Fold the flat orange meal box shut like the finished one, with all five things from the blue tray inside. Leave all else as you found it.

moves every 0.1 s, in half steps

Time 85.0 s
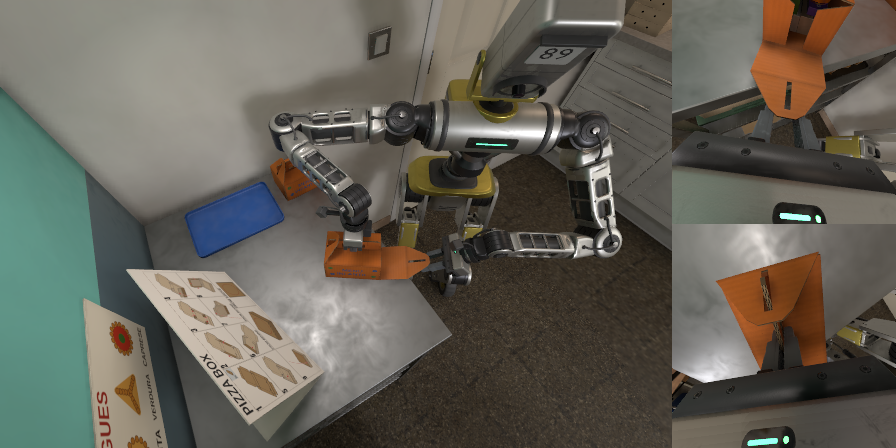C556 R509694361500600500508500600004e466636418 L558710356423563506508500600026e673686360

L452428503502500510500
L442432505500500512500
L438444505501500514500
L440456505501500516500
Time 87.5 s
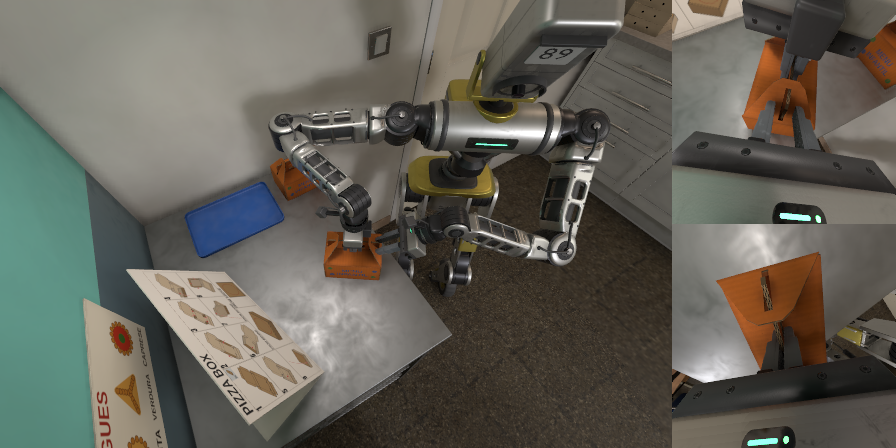C556 R509694360500600500508500600004e466637418 L525689359422562506508500600026e636680351

hold
R502504500500500500526 L518496499
R502500500 L540490497
R502480502 L560486493
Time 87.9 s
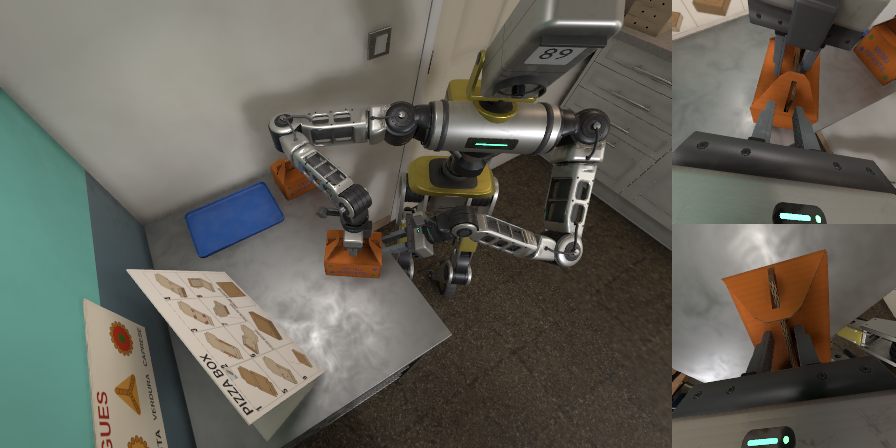C556 R509693360500600500509500600030e466637418 L531687358421561506508500600026e640680350

R502454502 L568482496
R500428500 L576480494
R500414500 L580480493
R500420500 L570482495
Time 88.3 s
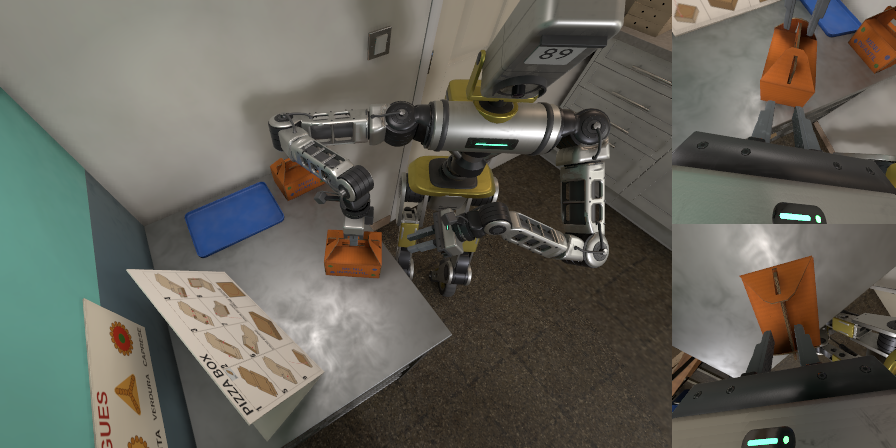C556 R509677360500600500508500600030e466635417 L548683357421561506508500600026e655680349

R500436500 L554486496
R500466500 L530494497
hold
R498500500 L498500500
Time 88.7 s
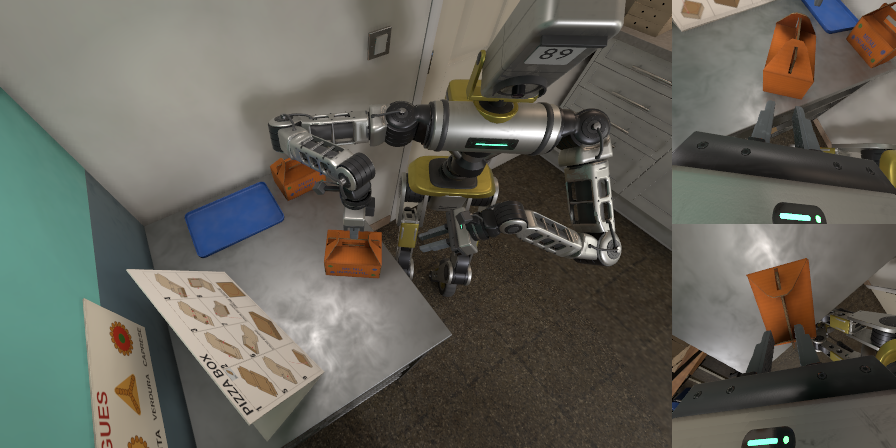C556 R509670360500600500508500600030e466635415 L554681356421561506508500600026e662679349

hold
L500500500
hold
hold
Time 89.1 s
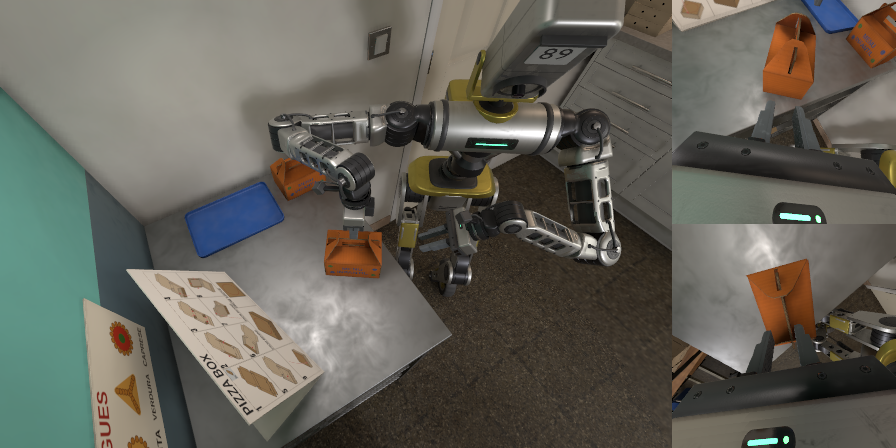C556 R509670360500600500508500600030e466635415 L553681356421561506508500600026e662679349

hold
hold
hold
hold
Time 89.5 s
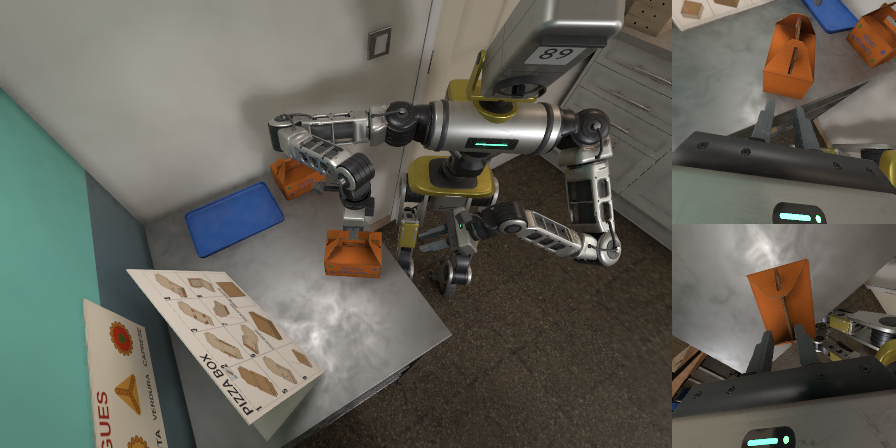C556 R509670360500600500508500600030e466635415 L553681356421561506508500600026e662679349

done
